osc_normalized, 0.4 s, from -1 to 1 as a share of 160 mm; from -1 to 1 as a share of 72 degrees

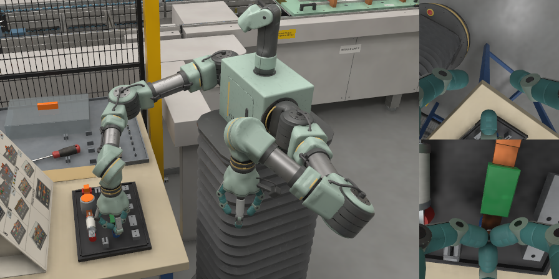R 532 28 901, 0 0 -100, -86 50 0, 5, tips 0 -10 132, 9 5 133, -10 4 132. L 300 371 1159, 0 0 -100, 50 87 0, 47, tips 0 32 146, 27 -16 146, -27 -16 147. Base. Camera 805 1203 2027, -37 -74 -56, -90 43 3

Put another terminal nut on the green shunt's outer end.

[0.003, -0.001, 0.010, 0.000, 0.000, 0.000, 0.89, 0.000, -0.038, 0.019, 0.042, 0.031, 0.019, -0.033, 0.027, 0.019, 0.000, 0.000, 0.000, 0.000, 0.000, 0.000, 0.34, 0.000, 0.000, 0.000, 0.000, 0.000, 0.000, 0.000, 0.000, 0.000, 0.000, 0.000, 0.000]
